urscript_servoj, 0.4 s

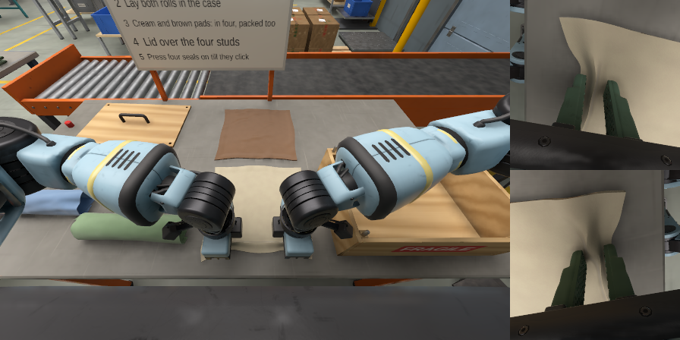R joints 121 26 -111 130 80 -73 15, 325 -81 16, -2 0 -100, -100 0 2, 21. L joints 112 26 -102 129 76 -82 15, 325 71 15, -1 -1 -100, 100 0 -1, 21. Torso joints 384. Base. Head 0 53. Camera 196 0 478, 60 0 -80, 0 -100 0
servoj([2.1068, 0.4480, -1.9318, 2.2656, 1.3940, -1.2823, 0.2635]) # right
rq_move(207) # right
servoj([1.9484, 0.4599, -1.7788, 2.2586, 1.3254, -1.4324, 0.2573]) # left
rq_move(207) # left
set_torso([0.384])
set_base([0.000, 0.000, 0.0000])
set_head([0.0009, 0.9246])

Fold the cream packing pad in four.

servoj([2.1040, 0.4531, -1.9345, 2.2532, 1.3917, -1.2783, 0.2478]) # right
rq_move(228) # right
servoj([1.9451, 0.4647, -1.7819, 2.2443, 1.3199, -1.4266, 0.2390]) # left
rq_move(228) # left
